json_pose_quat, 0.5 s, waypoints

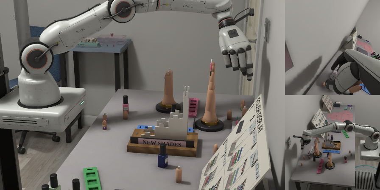R 831 209 193, 26 6 -96, 19 -98 -1, 25, tips 22 34 176, 22 99 178, 9 62 105, -14 57 94, -31 56 84. Base. Camera 690 -1318 627, -17 93 -33, 98 17 -1
{"arm": {"position": [0.831, 0.209, 0.193], "rotation": [0.016, -0.987, -0.093, -0.133], "gripper": 0.025, "thumb": [0.022, 0.034, 0.176], "index": [0.022, 0.099, 0.178], "middle": [0.009, 0.062, 0.105], "ring": [-0.014, 0.057, 0.094], "little": [-0.031, 0.056, 0.084]}, "base": [0.000, 0.000, 0.000]}

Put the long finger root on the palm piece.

{"arm": {"position": [0.832, 0.208, 0.081], "rotation": [0.019, -0.984, -0.116, -0.133], "thumb": [0.021, 0.034, 0.177], "index": [0.021, 0.098, 0.178], "little": [-0.030, 0.056, 0.084]}}
